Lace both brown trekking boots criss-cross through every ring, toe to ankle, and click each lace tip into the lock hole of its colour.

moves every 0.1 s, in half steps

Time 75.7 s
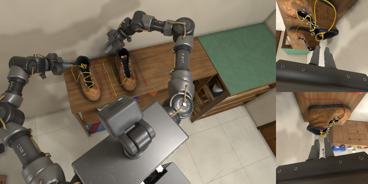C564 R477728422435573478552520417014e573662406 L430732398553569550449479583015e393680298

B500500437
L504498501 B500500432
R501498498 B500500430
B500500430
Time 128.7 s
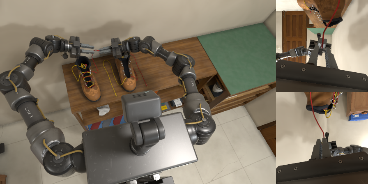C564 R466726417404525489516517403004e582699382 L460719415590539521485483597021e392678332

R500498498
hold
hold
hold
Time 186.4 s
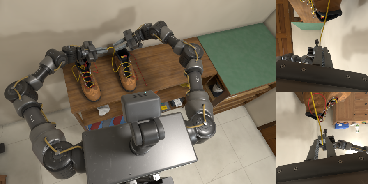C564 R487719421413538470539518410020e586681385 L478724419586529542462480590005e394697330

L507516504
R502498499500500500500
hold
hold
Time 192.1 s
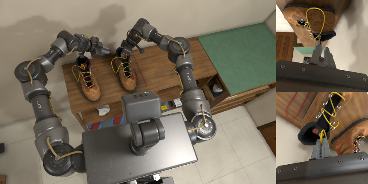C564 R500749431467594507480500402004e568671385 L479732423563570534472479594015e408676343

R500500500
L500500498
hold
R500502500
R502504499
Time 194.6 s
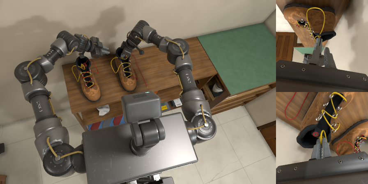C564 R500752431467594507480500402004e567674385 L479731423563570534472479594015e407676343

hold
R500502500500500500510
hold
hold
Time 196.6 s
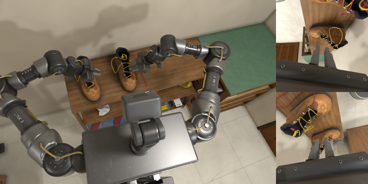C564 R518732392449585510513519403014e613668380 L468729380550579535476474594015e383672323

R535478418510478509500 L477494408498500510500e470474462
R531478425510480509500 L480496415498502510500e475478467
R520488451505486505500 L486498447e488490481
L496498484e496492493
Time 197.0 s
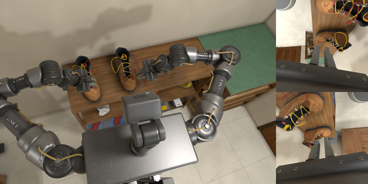C564 R524728379444582509523526406014e624668375 L465727365546582534478474594015e377668316

Le500498500
hold
hold
hold
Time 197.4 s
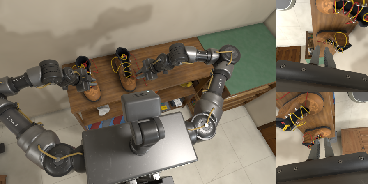C564 R523728380444582508523525406014e624668375 L465728366547582533478474594015e377668316

hold
R500500498 L503498497
R500500498
L502500499
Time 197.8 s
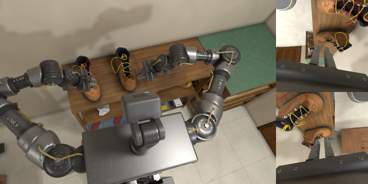C564 R523728379444582508523525406014e624668375 L465728365546582533478474594015e377668316

R500498498
hold
hold
B500500499
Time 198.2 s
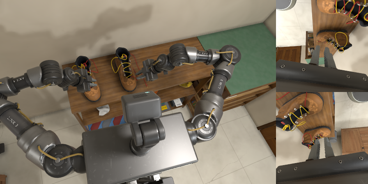C564 R523728379444582508523525406014e624668375 L465728365546582533478474594015e378668316

B500500495
B500500487
B500500478
R504500499 B500500470
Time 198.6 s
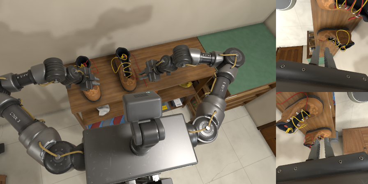C564 R529728379444582511519525405014e628668371 L470728368548582531482474595015e380668321

L504498501 B500500463
B500500456
R502500500 L502500500 B500500449
B500500443
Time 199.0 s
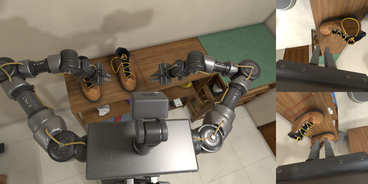C564 R547728377446582519505525403014e642668356 L487728374552582524496474597015e390667340

B500500438
B500500432
B500500428
B500500425
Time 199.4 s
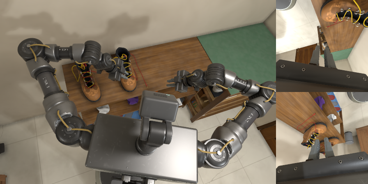C564 R568728370451582528487525404014e660668329 L508728378556582514514474596015e409668365

R502500498 L502498500 B500500423
B500500418
B500500419
B500500417
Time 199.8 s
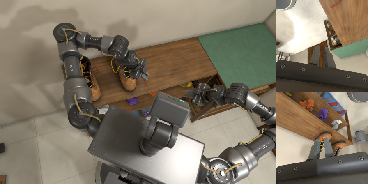C564 R597728353460582541461525411014e673668293 L542728377557582498540474588015e438667389

B500500419
R499498498500502500500 L499500498 B500500420
B500500424
R498498501 B500500424
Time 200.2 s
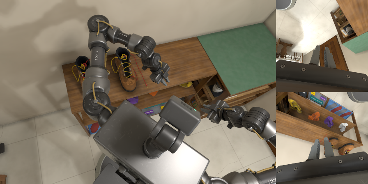C564 R615728335470582548443525422014e677668256 L567728370555582486557474578015e472667405

R498500501 B500500428
B500500433
B500500438
B500500445
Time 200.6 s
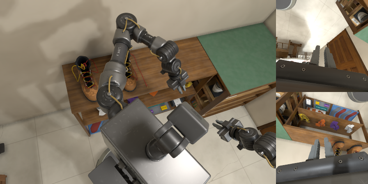C564 R630728311482582554426525437014e673668223 L591728357551582474574474563015e504667412

B500500451
L496500502 B500500458
B500500464
R499500502 B500500472
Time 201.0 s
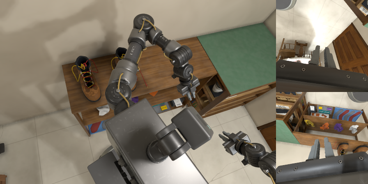C564 R636728297489582556419525447014e667668203 L602728347547582468581474553015e525668413

B500500481
R498500503500498500500 L499500502 B500500489
L498500503 B502500496
B511500500
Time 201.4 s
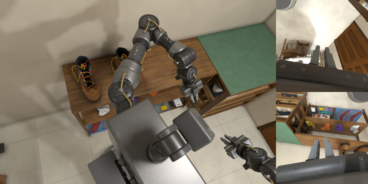C564 R637728294490582556418525448014e665668198 L605728345546582467582474551015e531668413

B525500501
B539500501
B549500501
B555500501
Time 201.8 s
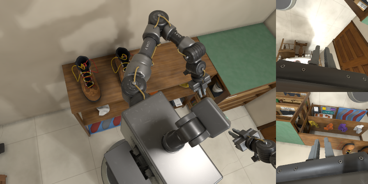C564 R653728305490582556418525448014e678668207 L621728356546582467582474551015e544668422

R505502503500500500500 B555500501
B551500501
B543500501
R493496496 B531500500
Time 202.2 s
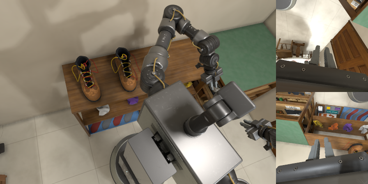C564 R671728317490582556418525448014e697668219 L639728367546582466582475551015e562668433

B515500500
B503500503
L490494494 B499500509
B499500518
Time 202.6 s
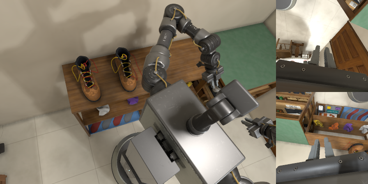C564 R671728319489582556419526447014e701668222 L638727369547582468581474552015e564668436

B500500527
R504504508 L504504508 B500500536
L503502507500498500500 B500500543
B500500550
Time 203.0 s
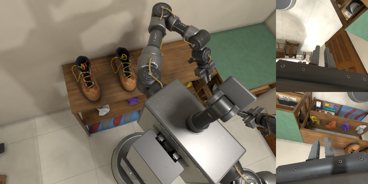C564 R666728333482582554426525438014e706668238 L628728379551582474574474562015e547668435

R494496498 B500500556
L495498496 B500500563
B500500568
R501502504 L500502503 B500500573
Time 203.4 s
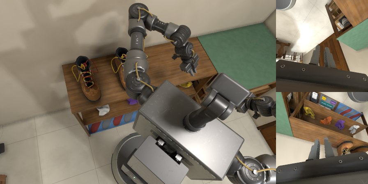C564 R654728353472582550440526424014e711668267 L607728390555582484560474575015e519667431

B500500576
B500500578
R496498498 B500500580
B500500581
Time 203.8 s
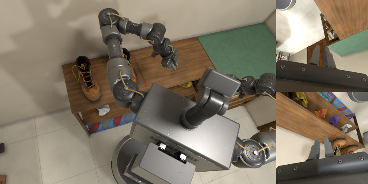C564 R633728374461582542460526412014e710668304 L578728399557582498540474588015e483668417

B500500580
B500500581
B500500578
B500500576
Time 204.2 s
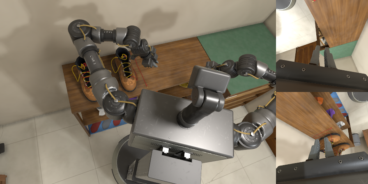C564 R608728390452582531482526405014e700668341 L549728401556582512518474595015e453668396

B500500572
B500500567
B500500561
B500500556
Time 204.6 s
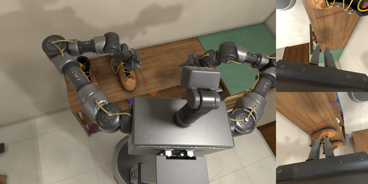C564 R585728398447582521502526403014e684668369 L525728397553582523498474597015e431668371

B500500548
R502498498 B500500541
B500500534
R504500500 L504500500 B500500525
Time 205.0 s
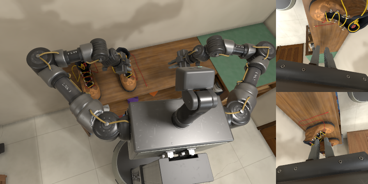C564 R571728401445582514513526404014e671668385 L511728392549582529487474596015e420668354

B500500517
R504500501 L504500501 B500500508
hold
hold
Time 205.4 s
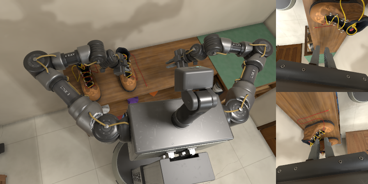C564 R569728401444582513515526405014e668668389 L509728391549582530485474595015e418668350

hold
hold
R495500503 L502502500500502502506
R481504519498498502500 L515518504501514506500
R465510539496496501500 L529534509502526512500
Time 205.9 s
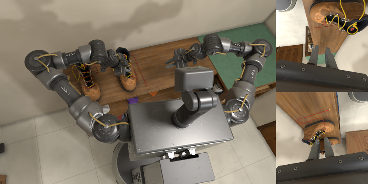C564 R568728402444582513515526405014e667669389 L510728392548583529487474596020e420668352

R458512550495496503500 L536544514501532516500
R457512552495496503500 L536544516501534518500
R458510550495496503500 L535542512501534518500
R456508548497496504500 L535542510501534518500
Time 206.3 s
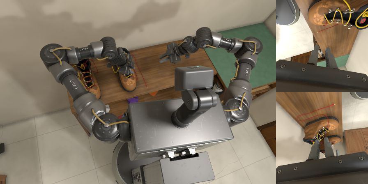C564 R559730412442581508518522404014e658671394 L518737394544588519513473595021e431670363

R454510545497496504500 L535542510503534519500
R456512546495496503500 L535542512503534517500
R456512550495496503500 L534542514501534516500
R456510550498496502500e444498519 L534542514501532518500
